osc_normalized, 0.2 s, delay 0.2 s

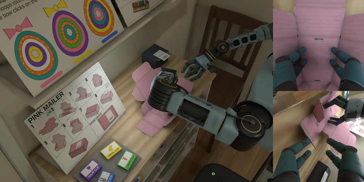R 455 -176 80, 40 68 -62, 31 53 79, 39, tips 19 -27 131, 19 28 131, -19 28 131, -19 -28 131. L 458 36 17, 0 0 -100, 100 0 0, 63, tips 19 40 131, 19 -40 131, -19 -40 131, -19 39 131. Base. Camera 46 809 1066, 41 -54 -73, -80 -60 -1

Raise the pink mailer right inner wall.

[0.005, 0.087, -0.015, -0.046, 0.030, 0.016, 0.17, -0.003, -0.018, -0.004, 0.000, 0.010, 0.000, 0.000, 0.010, 0.000, 0.000, -0.012, 0.002, 0.000, 0.000, 0.000, 0.000, 0.000, 0.000, -0.11, 0.000, 0.000, 0.000, 0.000, 0.000, 0.000, 0.000, 0.000, 0.000, 0.000, 0.000, 0.000, 0.000, 0.000, 0.000]
